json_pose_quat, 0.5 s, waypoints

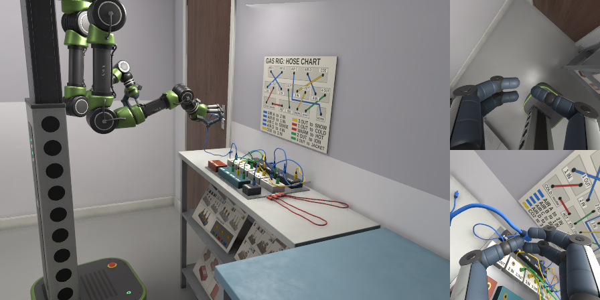R 580 -234 1082, 95 -15 -27, 14 -59 80, 0, tips 0 -10 129, 12 12 132, -12 3 129. L 359 341 1058, 11 33 -94, 48 -84 -24, 16, tips 0 17 130, 12 -16 131, -12 -16 130. Base. Camera -299 -1572 1334, 54 80 -24, 83 -55 3
{"right": {"position": [0.580, -0.234, 1.082], "rotation": [0.322, 0.732, 0.318, 0.510], "gripper": 0.000, "thumb": [0.000, -0.010, 0.129], "index": [0.012, 0.012, 0.132], "middle": [-0.012, 0.003, 0.129]}, "left": {"position": [0.359, 0.341, 1.058], "rotation": [0.149, -0.955, -0.239, -0.093], "gripper": 0.016, "thumb": [0.000, 0.017, 0.130], "index": [0.012, -0.016, 0.131], "middle": [-0.012, -0.016, 0.130]}, "base": [0.000, 0.000, 0.000]}

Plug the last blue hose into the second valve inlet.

{"right": {"position": [0.581, -0.281, 1.073], "rotation": [0.218, 0.846, 0.060, 0.484], "thumb": [0.000, -0.006, 0.128], "index": [0.012, 0.003, 0.126]}, "left": {"thumb": [0.000, 0.018, 0.130], "middle": [-0.012, -0.015, 0.131]}, "base": [0.000, 0.000, 0.001]}
